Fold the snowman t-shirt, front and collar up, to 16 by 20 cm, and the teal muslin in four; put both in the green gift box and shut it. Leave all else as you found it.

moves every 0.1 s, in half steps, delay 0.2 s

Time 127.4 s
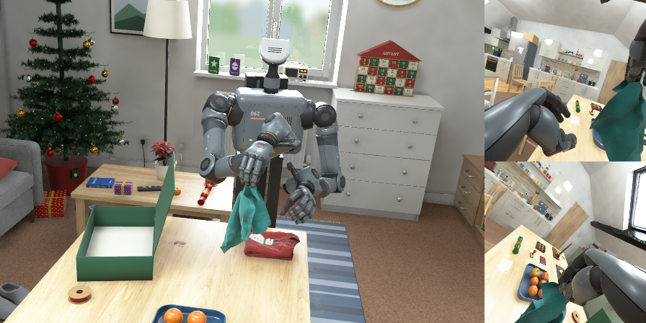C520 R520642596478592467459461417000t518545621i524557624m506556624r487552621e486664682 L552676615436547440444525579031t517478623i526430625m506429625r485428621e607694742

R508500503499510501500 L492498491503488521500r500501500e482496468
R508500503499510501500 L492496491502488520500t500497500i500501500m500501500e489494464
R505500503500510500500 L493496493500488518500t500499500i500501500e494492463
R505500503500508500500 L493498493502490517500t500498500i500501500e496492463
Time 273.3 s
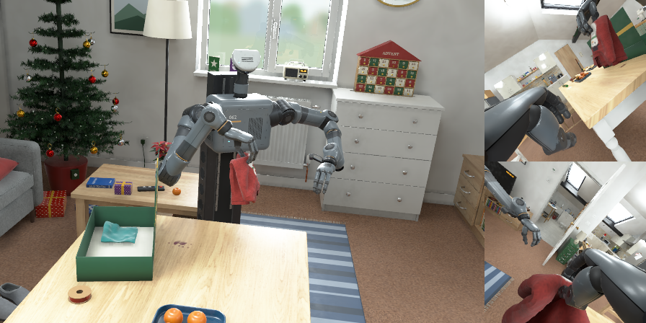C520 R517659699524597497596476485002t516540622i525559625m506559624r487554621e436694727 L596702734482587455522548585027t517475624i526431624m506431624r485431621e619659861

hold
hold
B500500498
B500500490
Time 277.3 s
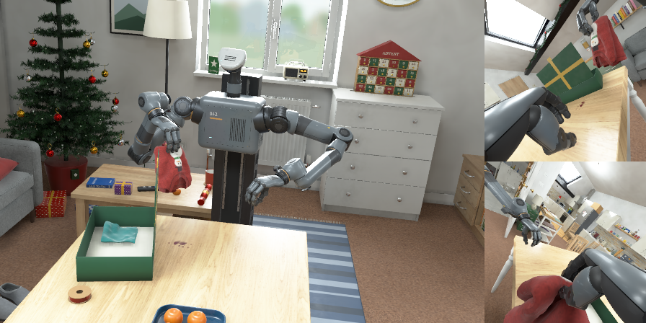C520 R442659714517597483567476430002t515540622i525558624m506559624r487554621e396694785 L526702693458587475569548554027t517475624i526431624m506431624r485431621e622659780

hold
hold
hold
R483500502500504500500
R466500501499506499500
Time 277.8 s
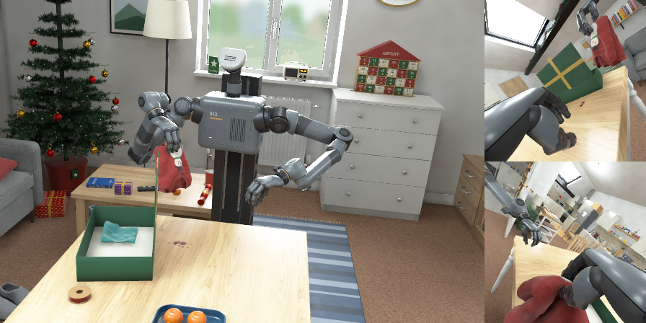C520 R442659714517597483567476430002t515540622i525558624m506559624r487554621e396694785 L526702693458587475569548554027t517475624i525431624m506431624r485431621e622659780

R456500502499508499500
R450498501497510500500e479488519
R448496498497512500500e469478525
R447496494499514499500m500490496e475482520
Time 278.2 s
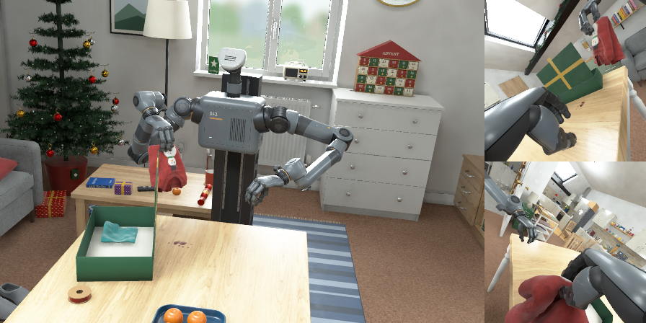C520 R433659714517597480562474426002t515540622i525558624m506559624r487554621e393693789 L526702693458587475569548554027t517475624i526431624m506431624r485431621e622659780

R447496491500516500500
R450496489499516501500r500499500
R453496486497518500500t506526488
R457496482497518500500
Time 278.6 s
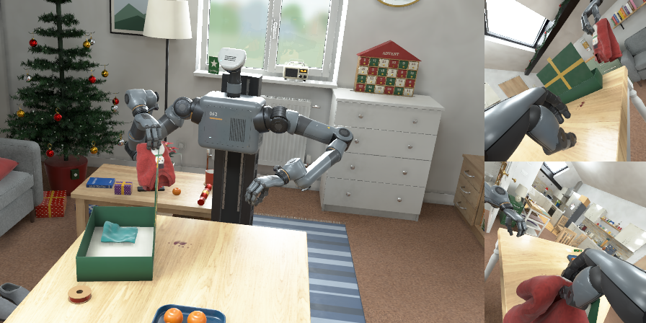C520 R420657712515596477552473419002t514540622i525558624m506559625r487553621e390691793 L526702693458587475569548554027t517475624i526431624m506431624r485431621e622659780

R462496472499520501500
R464498463500520500500
R468498456499520499500
R471498453497520500500
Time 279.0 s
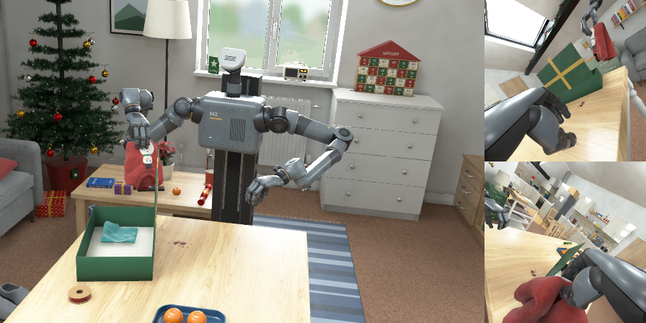C520 R413656706512596475541472413002t514540622i525558624m506560625r487553621e388689792 L526702693458587475569548554027t517475624i526431624m506431624r485431621e622659780

R476496452499518501500
R479498452499518501500
R484498455497516500500
R489500464500514500500
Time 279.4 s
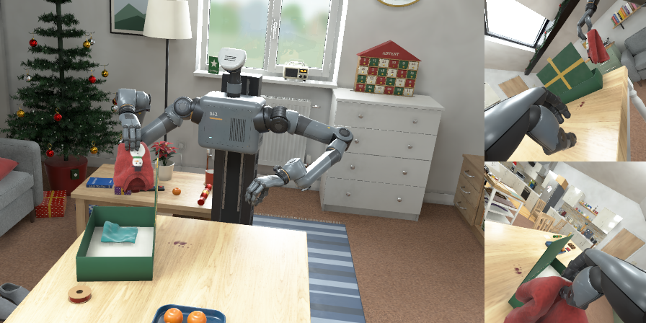C520 R407655695508596472528471408002t514541622i524558624m506560625r487553621e387686788 L526702693458587475569548554027t517475624i526431624m506431624r485431621e622659780

R494500478500508500500
hold
hold
R500502503499500501500
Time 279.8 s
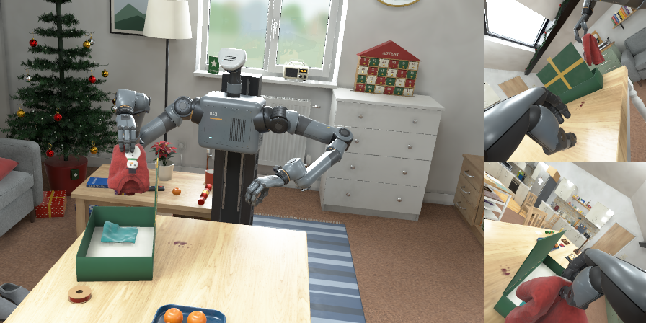C520 R405654690507596472522471407002t514541622i524558624m506560625r487553621e387684785 L526702693458587475569548554027t517475624i526431624m506431624r485431621e622659780

hold
hold
hold
hold
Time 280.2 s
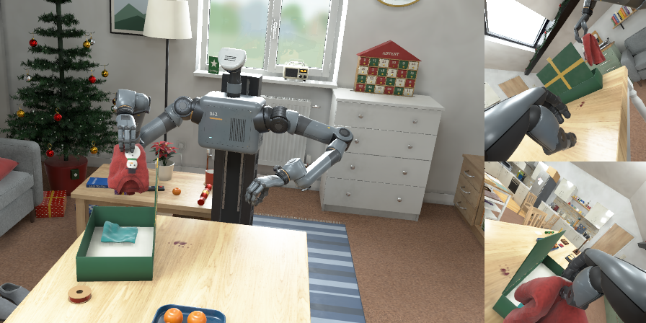C520 R405654690506596471522470407002t514541622i524558624m506560625r487553621e387684785 L526702693458587475569548554027t517475624i526431624m506431624r485431621e622659780

hold
B502500500
B509500500
B522500500
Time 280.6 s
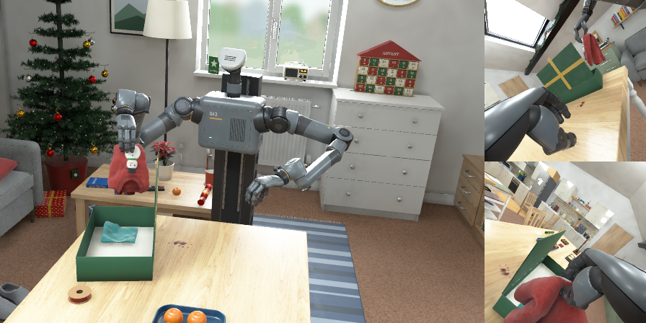C520 R405654690506595471522470407002t514541622i524558624m506560625r487553621e387684785 L526702693458587475569548554027t517475624i525431624m506431624r485431621e622659780

R499506493 B535500500
B546500500
R499508493501500499500 B554500500
R500504497 B559500500
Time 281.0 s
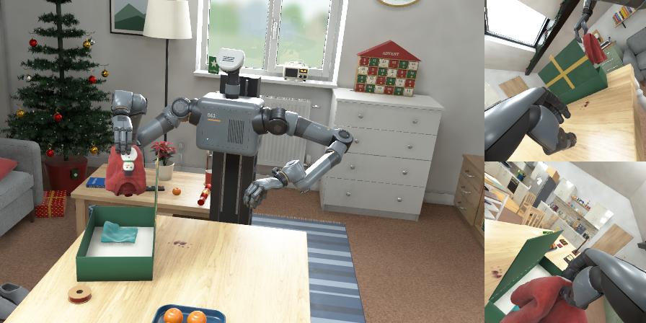C520 R402654676506595471522470407002t514541622i524558624m506560625r487553621e384684771 L523702679458587475569549554027t517475624i526431624m506431624r485431621e619659766

B561500501
B559500500
B554500500
B545500500
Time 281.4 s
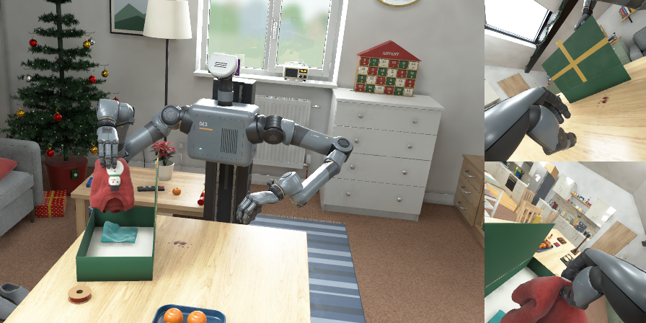C520 R395657646507596473522472407002t514541622i524558624m506560625r487553621e378684747 L516704649459588476569547555027t517475624i526431624m506431624r485431621e614658743

B534500501
B521500501
L501500504 B509500500
hold
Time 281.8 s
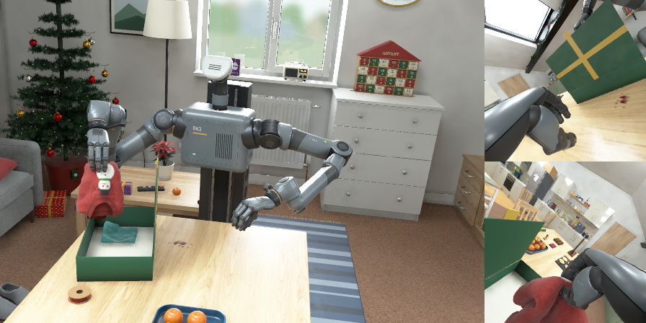C520 R394654635507595471522470407002t514541622i524558624m506560625r487553621e374684732 L514702638458587475569548554027t517475624i526431624m506431624r485431621e610658729

L505500509
hold
hold
hold
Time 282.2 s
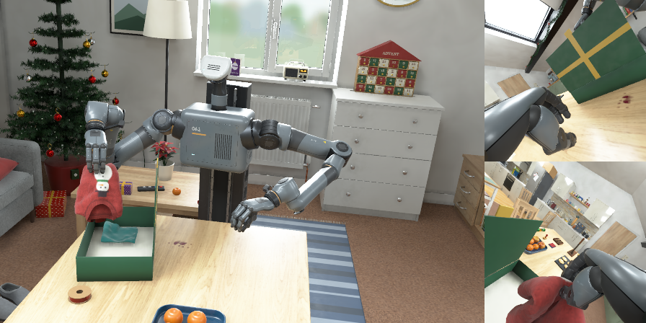C520 R393654635507596471522470407002t514541622i524558624m506560625r487553621e374684731 L514702637458587475569548554027t517475624i525431624m506431624r485431621e610658729

hold
hold
L504498507
hold
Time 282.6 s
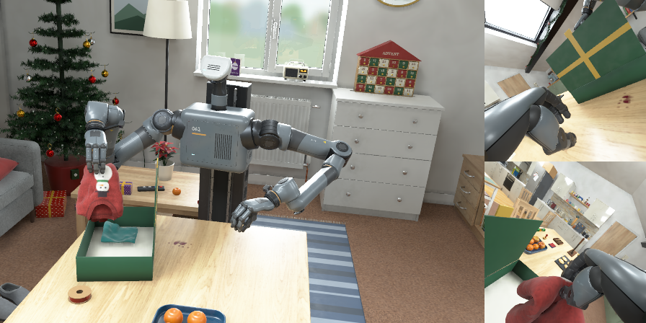C520 R393655634507596471522471407002t514541622i524558624m506560625r487553621e374684731 L514702637458587475569548554027t517475624i526431624m506431624r485431621e610658729

hold
hold
hold
hold
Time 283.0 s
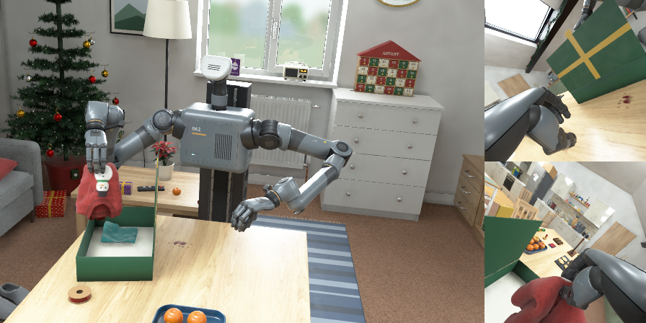C520 R393655634507596471522471407002t514541622i524558624m506560625r487553621e374684731 L514702637458587475569548554027t517475624i526431624m506431624r485431621e610658729

hold
hold
hold
hold
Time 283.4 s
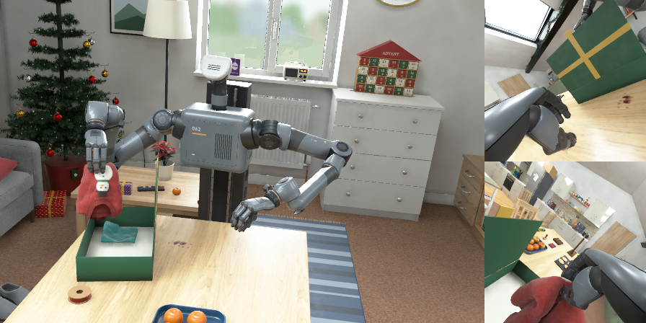C520 R393655634507596471522471407002t514541622i524558624m506560625r487553621e374684731 L514702637458587475569548554027t517475624i526431624m506431624r485431621e610658729

hold
hold
hold
hold
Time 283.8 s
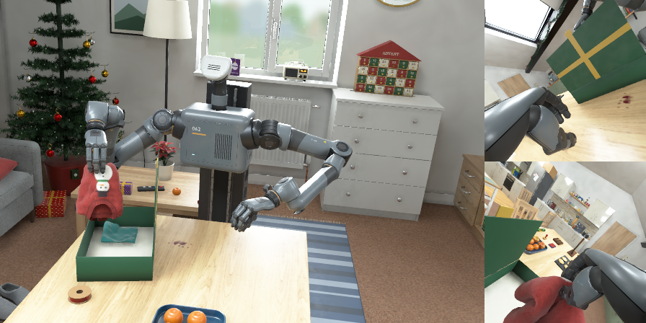C520 R393655634507596471522471407002t514541622i524558624m506560625r487553621e374684731 L514702637458587475569548554027t517475624i526431624m506431624r485431621e610658729

hold
hold
hold
hold
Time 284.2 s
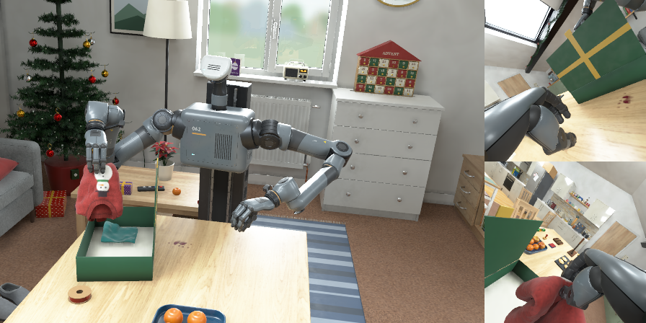C520 R393655634507596471522471407002t514541622i524558624m506560625r487553621e374684731 L514702637458587475569548554027t517475624i526431624m506431624r485431621e610658729

hold
hold
hold
hold
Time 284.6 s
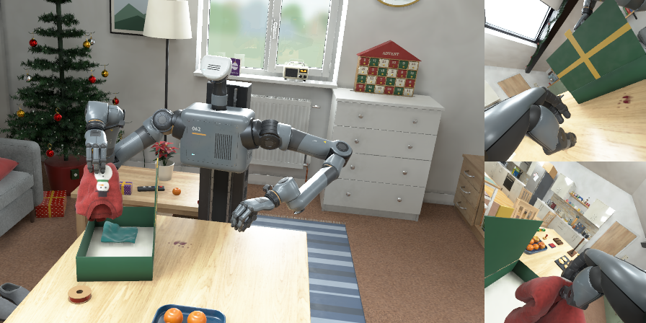C520 R393655634507596471522471407002t514541622i524558624m506560625r487553621e374684731 L514702637458587475569548554027t517475624i526431624m506431624r485431621e610658729

hold
hold
hold
hold
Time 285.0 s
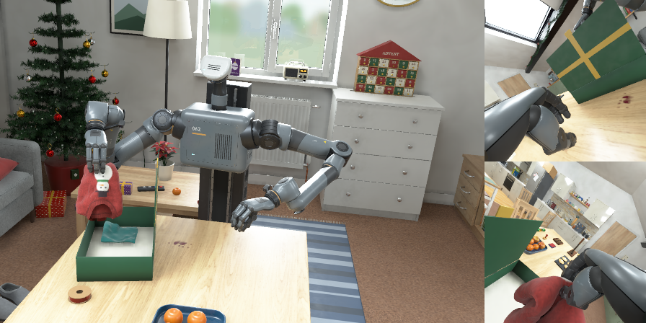C520 R393655634507596471522471407002t514541622i524558624m506560625r487553621e374684731 L514702637458587475569548554027t517475624i526431624m506431624r485431621e610658729

hold
hold
hold
hold
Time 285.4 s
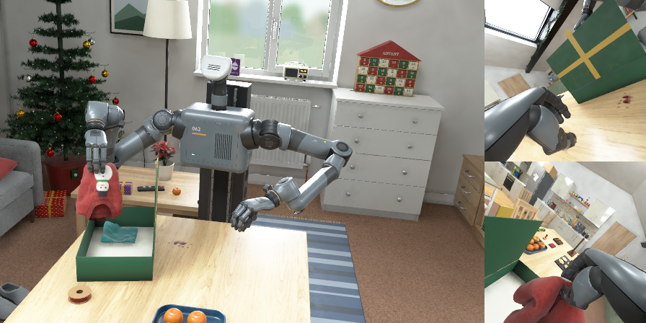C520 R393655634507596471522471407002t514541622i524558624m506560625r487553621e374684731 L514702637458587475569548554027t517475624i526431624m506431624r485431621e610658729

hold
hold
hold
hold
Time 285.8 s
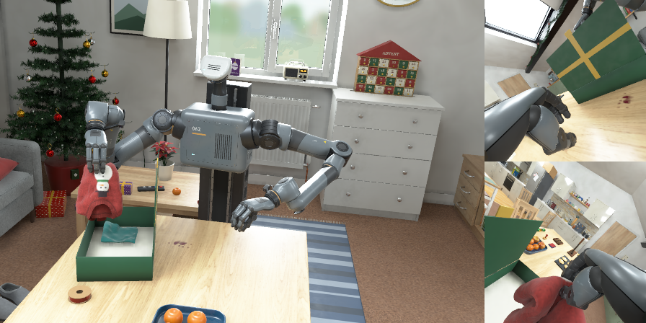C520 R393655634507596471522471407002t514541622i524558624m506560625r487553621e374684731 L514702637458587475569548554027t517475624i526431624m506431624r485431621e610658729

hold
hold
hold
hold
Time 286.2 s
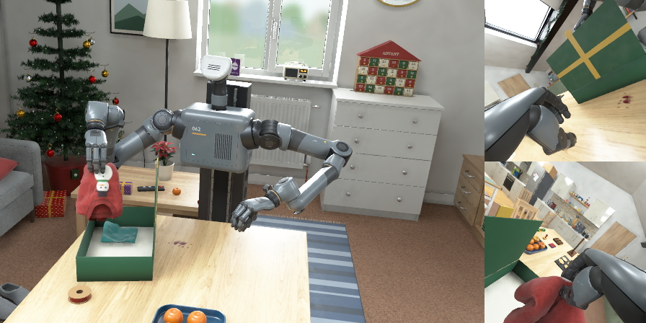C520 R393655634507596471522471407002t514541622i524558624m506560625r487553621e374684731 L514702637458587475569548554027t517475624i526431624m506431624r485431621e610658729

hold
hold
hold
hold
hold
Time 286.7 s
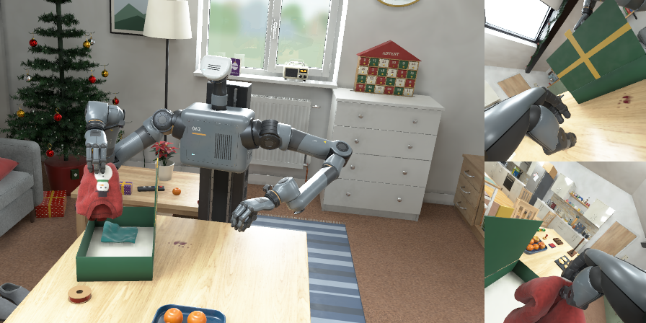C520 R393655634507596471522471407002t514541622i524558624m506560625r487553621e374684731 L514702637458587475569548554027t517475624i525431624m506431624r485431621e610658729

R506500495
R512500484
R514500477
R514502474
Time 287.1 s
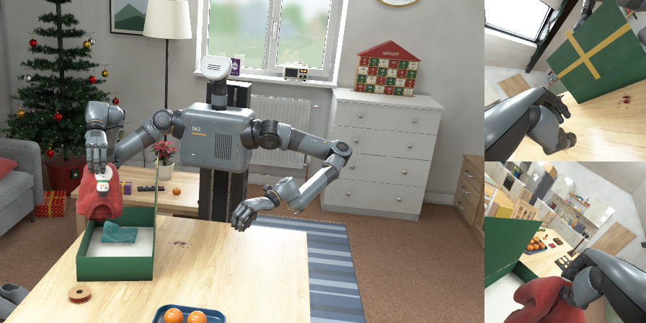C520 R394655632507596471522471407002t514541622i524558624m506560625r487553621e374684730 L514702637458587475569548554027t517475624i526431624m506431624r485431621e610658729

R517502471
R517500471
R517500468
R520500466500502500500
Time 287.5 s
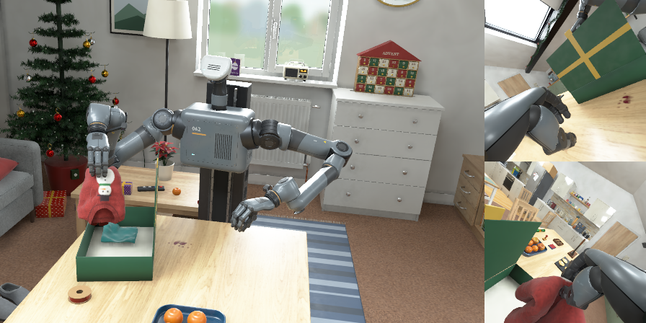C520 R398655624507596472522471407002t514541622i524558624m506560625r487553621e375682725 L514702637458587475569548554027t517475624i526431624m506431624r485431621e610658729

R519502464
R519500461
R519500459
R519500459
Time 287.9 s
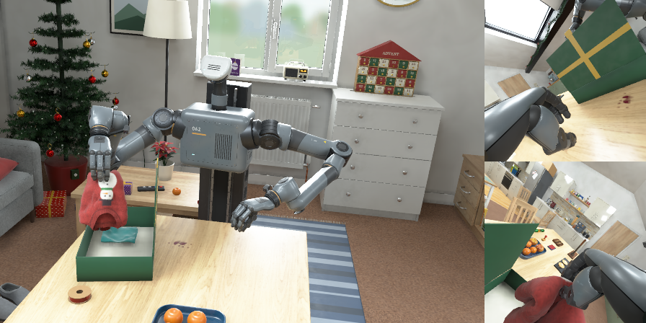C520 R401655616506596472521471407002t514541622i524558624m506560625r487553621e377679718 L514702637458587475569548554027t517475624i526431624m506431624r485431621e610658729

R519500459497502500500
R521500457
R521502454
R520502453
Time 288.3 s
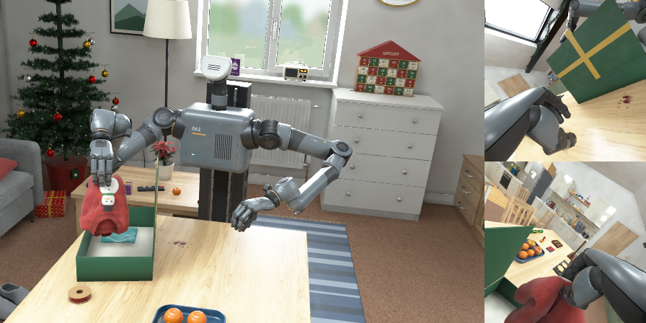C520 R406655605506596471521471407002t514541622i524558624m506560625r487553621e380676711 L514702637458588475569548554027t517475624i526431624m506431624r485431621e610658729

R518502451500502500500
R517502450
R518502449
R520504447499502501500
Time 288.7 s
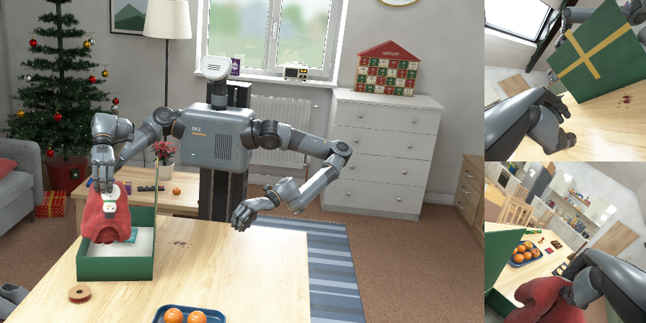C520 R409655594506596472520471406002t514541622i524558624m506560625r487553621e385672703 L514702637458588475569548554027t517475624i525431624m506431624r485431621e610658729

R517504447500502500500
R515506451500502500500
R515508457
R514510461501502501500
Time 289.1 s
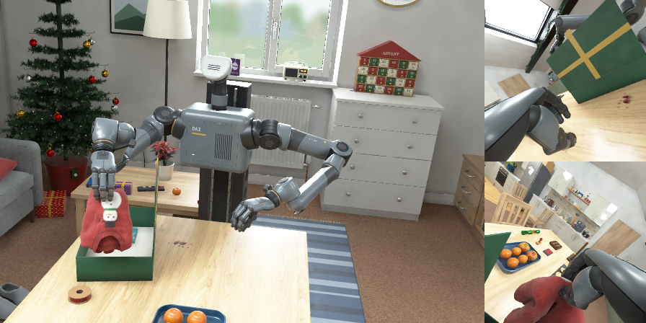C520 R413656582506596473519472406002t514541622i524558624m506560625r487553621e391666695 L514702637458588475569548554027t517475624i526431624m506431624r485431621e610658729

R513514467
R512520471500500500500
R508534476503500500500
R505542482503500500500
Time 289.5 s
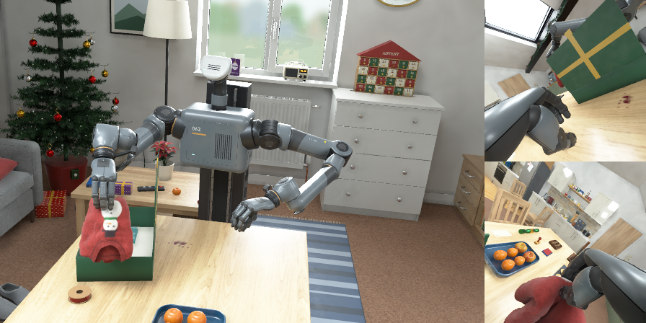C520 R416659573505596474519473405002t514541622i524558624m506560625r487553621e397662690 L514702637458587475569548554027t517475624i526431624m506431624r485431621e610658729

R505544490503500500500
R503544500503500500500
R503540506
R502536509501500501500
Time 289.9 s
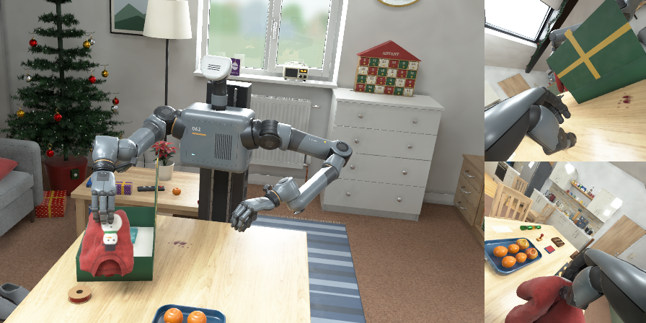C520 R416669569505597476519476405002t514541622i524558624m506560625r487553621e399663689 L514702637458587475569548554027t517475624i526431624m506431624r485431621e610658729

R501534510503500500500
R501532510503500500500
R501530513
R499528514
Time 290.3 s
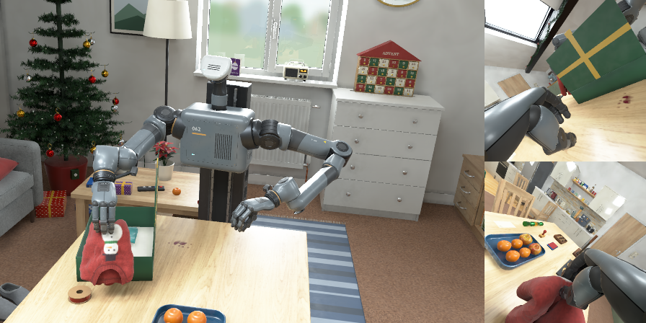C520 R416676570504597478519478404002t514541622i524558624m506560625r487553621e399667691 L514702637458587475569548554027t517475624i526431624m506431624r485431621e610658729

R499516511
hold
hold
hold
